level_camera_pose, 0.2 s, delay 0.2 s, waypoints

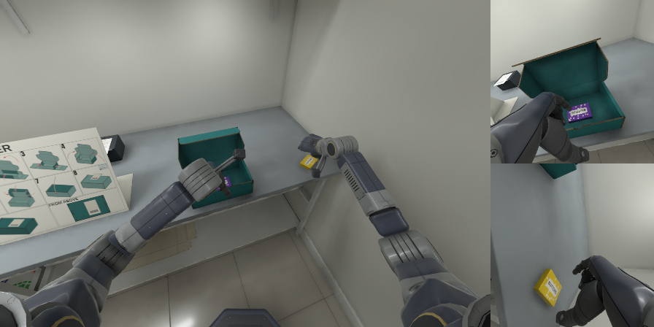R 283 531 588, 41 79 46, -74 -1 67, 53, tips 15 0 124, 15 93 126, 6 43 74, -10 40 66, -22 39 60. L -78 479 382, 29 94 17, 51 0 -86, 55, tips 15 1 125, 15 -94 125, 6 -43 74, -10 -40 66, -22 -39 59. Base. Camera 1395, 0 71 71, 100 0 0
R571633397541579546426499567053t500500500i500500500m500500500r500500500l500500500 L480620345529594517551500414055t500500500i500500500m500500500r500500500l500500500 B500500500

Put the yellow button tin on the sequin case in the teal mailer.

R571643398541579546426499567043t500508500i500493500r500500501l501500500 L480620346529594517550501414054 B501501500
